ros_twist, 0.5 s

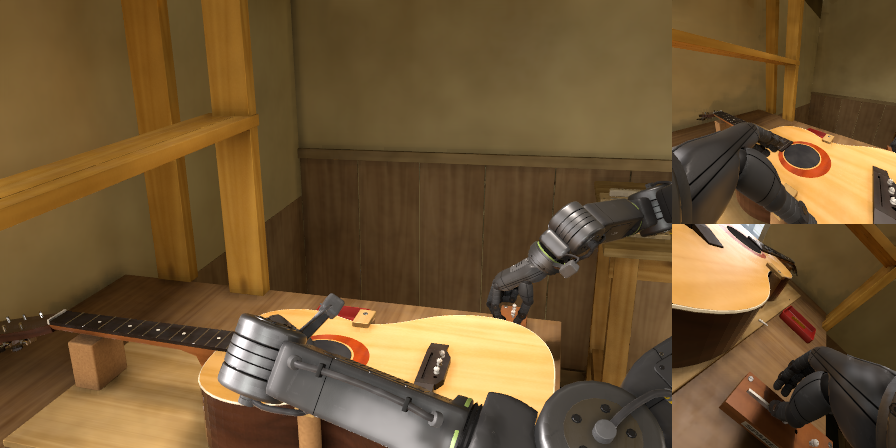R 424 -174 939, 1 2 -100, 100 8 1, 12, tips 13 27 104, 20 51 105, 6 52 105, -8 33 55, -17 33 50. L 597 270 1075, -25 -68 -69, -87 48 -15, 81, tips 13 10 103, 18 -89 104, 3 -90 105, -11 -90 102, -24 -88 86. Base. Camera 279 904 1479, 38 -87 -32, -92 -39 -4

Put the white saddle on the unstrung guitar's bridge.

right_twist: {linear: {x: 0.000, y: 0.000, z: -0.008}, angular: {x: -0.01, y: 0.00, z: 0.00}}
right_gripper: {position: 0.012}
right_thumb: {thumb_x: 0.000, thumb_y: 0.000, thumb_z: 0.000}
right_index: {index_x: 0.000, index_y: 0.000, index_z: 0.000}
right_middle: {middle_x: 0.000, middle_y: 0.000, middle_z: 0.000}
right_ring: {ring_x: 0.000, ring_y: 0.000, ring_z: 0.000}
right_little: {little_x: 0.000, little_y: 0.000, little_z: 0.000}
left_twist: {linear: {x: 0.000, y: 0.000, z: 0.000}, angular: {x: 0.00, y: 0.00, z: 0.00}}
left_gripper: {position: 0.081}
left_thumb: {thumb_x: 0.000, thumb_y: 0.000, thumb_z: 0.000}
left_index: {index_x: 0.000, index_y: 0.000, index_z: 0.000}
left_middle: {middle_x: 0.000, middle_y: 0.000, middle_z: 0.000}
left_ring: {ring_x: 0.000, ring_y: 0.000, ring_z: 0.000}
left_little: {little_x: 0.000, little_y: 0.000, little_z: 0.000}
cmd_vel: {linear: {x: 0.000, y: 0.000}, angular: {z: 0.000}}
